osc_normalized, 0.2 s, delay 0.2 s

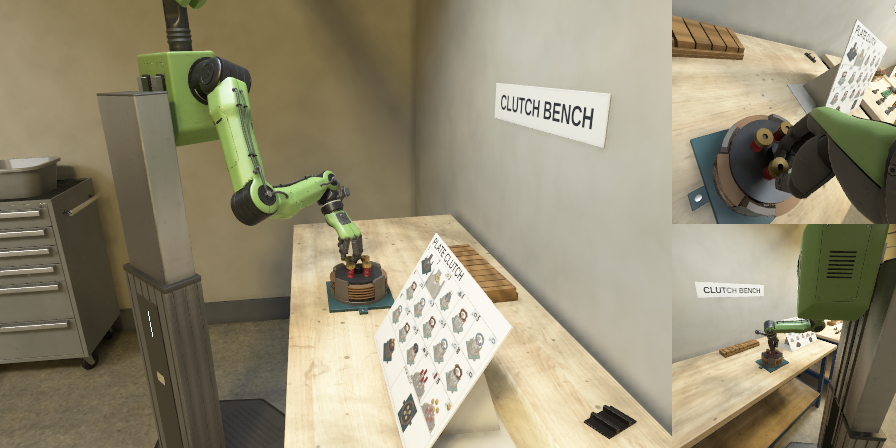R 270 -388 112, 0 9 -100, -15 -99 -8, 14, tips 9 32 124, 24 62 125, 7 58 125, -10 43 56. Base. Camera -659 -1279 646, 67 67 -32, 70 -71 -5

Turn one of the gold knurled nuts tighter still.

[-0.006, -0.004, 0.000, -0.004, 0.008, 0.020, 1.00, 0.006, -0.007, 0.000, 0.000, 0.008, 0.000, 0.001, 0.010, 0.000, 0.000, 0.000, 0.000, 0.000, 0.000, 0.000]
